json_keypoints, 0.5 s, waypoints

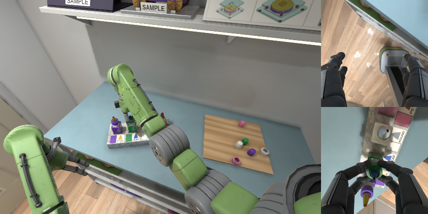R 587 57 137, 0 0 -100, -98 -22 0, 12, tips 19 -14 145, 18 14 145, -18 14 145, -18 -14 145. L 395 334 74, 0 0 -100, 0 -100 0, 126, tips 18 74 147, 18 -74 147, -18 -74 147, -18 74 147. Base. Head -10 45. Camera 114 -13 678, 70 -12 -71, -17 -99 0
{"right": {"points": [586.3, 56.4, 257.1, 602.3, 60.4, 137.2, 570.8, 53.4, 137.1], "thumb": [18.8, -14.2, 145.4], "index": [18.4, 14.1, 145.1], "middle": [-18.4, 14.1, 145.0], "ring": [-18.4, -14.0, 145.2]}, "left": {"points": [395.7, 334.4, 193.8, 395.4, 261.2, 73.9, 395.5, 407.3, 73.7], "thumb": [18.4, 74.0, 146.6], "index": [18.4, -74.1, 146.5], "middle": [-18.4, -74.1, 146.5], "ring": [-18.4, 74.1, 146.5]}, "base": [0.0, 0.0, 0.000], "head": [-0.173, 0.784]}

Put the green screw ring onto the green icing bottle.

{"right": {"points": [586.2, 56.9, 255.5, 593.2, 50.0, 135.5, 579.4, 64.6, 135.5], "thumb": [18.3, -6.2, 142.4], "index": [19.4, 2.0, 140.3], "middle": [-17.4, 1.2, 139.5], "ring": [-17.4, -1.7, 140.4]}, "left": {"points": [395.4, 334.5, 193.7, 395.2, 261.5, 73.7, 395.3, 407.6, 73.7]}}
